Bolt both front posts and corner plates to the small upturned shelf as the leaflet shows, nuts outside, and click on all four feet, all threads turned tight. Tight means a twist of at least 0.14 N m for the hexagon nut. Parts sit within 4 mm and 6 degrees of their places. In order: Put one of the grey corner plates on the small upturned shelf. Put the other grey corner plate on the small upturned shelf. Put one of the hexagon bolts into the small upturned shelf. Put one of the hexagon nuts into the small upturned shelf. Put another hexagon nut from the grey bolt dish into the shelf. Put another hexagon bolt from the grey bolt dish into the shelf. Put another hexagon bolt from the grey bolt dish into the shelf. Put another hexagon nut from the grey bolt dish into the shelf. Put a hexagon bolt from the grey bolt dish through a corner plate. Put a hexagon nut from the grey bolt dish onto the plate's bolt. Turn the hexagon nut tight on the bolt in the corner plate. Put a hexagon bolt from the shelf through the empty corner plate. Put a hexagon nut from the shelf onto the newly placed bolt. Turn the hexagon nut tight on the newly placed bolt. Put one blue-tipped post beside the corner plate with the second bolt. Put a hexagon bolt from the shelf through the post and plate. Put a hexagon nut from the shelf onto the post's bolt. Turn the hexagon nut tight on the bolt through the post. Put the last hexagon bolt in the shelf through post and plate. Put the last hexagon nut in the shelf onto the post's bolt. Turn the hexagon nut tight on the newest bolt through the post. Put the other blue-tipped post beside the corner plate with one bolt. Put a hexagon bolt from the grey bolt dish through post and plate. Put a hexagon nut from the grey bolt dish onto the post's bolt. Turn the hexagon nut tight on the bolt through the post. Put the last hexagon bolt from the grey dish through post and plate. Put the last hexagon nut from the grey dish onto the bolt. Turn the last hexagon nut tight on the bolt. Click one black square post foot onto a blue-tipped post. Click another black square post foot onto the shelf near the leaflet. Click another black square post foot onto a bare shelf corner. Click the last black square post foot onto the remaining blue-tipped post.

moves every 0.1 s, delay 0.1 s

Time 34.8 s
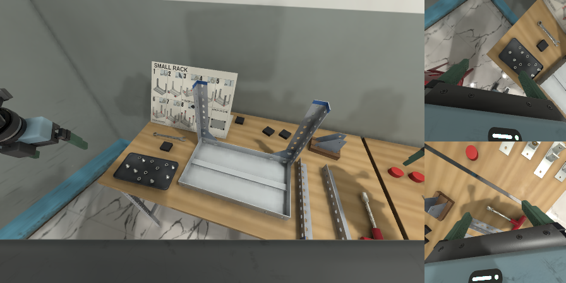C549 R652600301519598508542500409110e646550218 L395588317492594533597500525110e354544237 E500549

E461500
E428500
E403500
E395500
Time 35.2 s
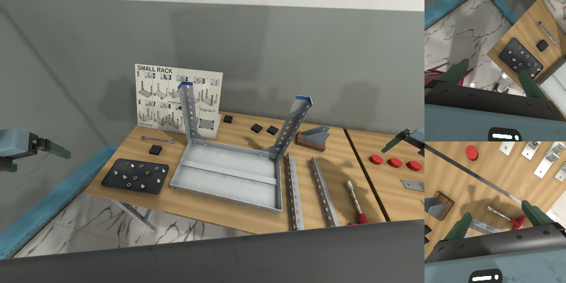C549 R641600320518598511553500415110e646550238 L384588303487594532593500537110e355544218 E493549

E410500
E442500
hold
hold
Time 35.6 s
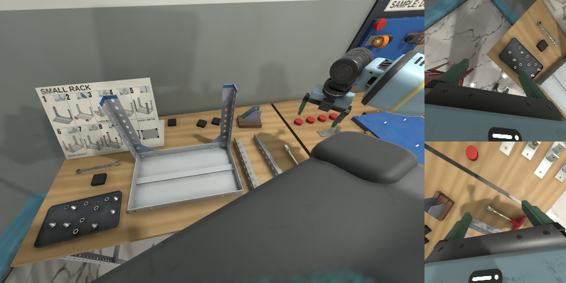C549 R596600367512598517582500442110e632550293 L365588253476594524571500570110e370544163 E470549

hold
hold
hold
hold
R500486515503515498460
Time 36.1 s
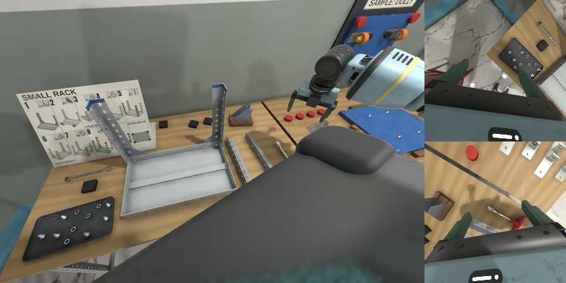C549 R591600371512598517584500445110e630550298 L364588248475594524569500573110e373544158 E468549

R500473529506529495460
R497470534508534494460
R495474531509535495500
R493478527511534496500
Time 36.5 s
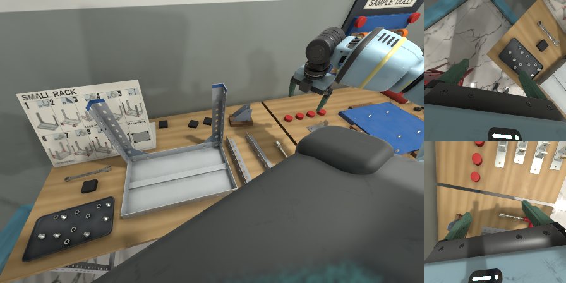C549 R590590382525595518555502417110e624545307 L364588248475594523569500573110e373544158 E468549

R492482524512534496500
R489486522513533497460e475486523
R487490520515533498460e475487521
R486493518516533499460
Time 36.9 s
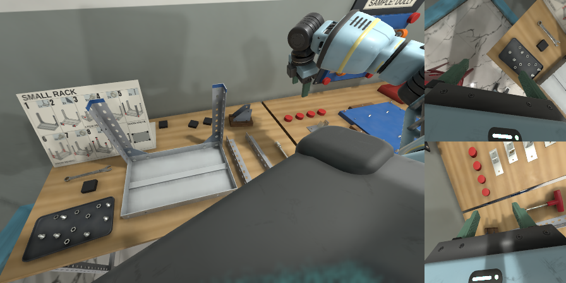C549 R586582392538590519509517402064e613538319 L364588248475594523569500573110e373544158 E468549

R485496515516532500467
R483499513517532501500
R482502512517532502500
R482505510517531503500
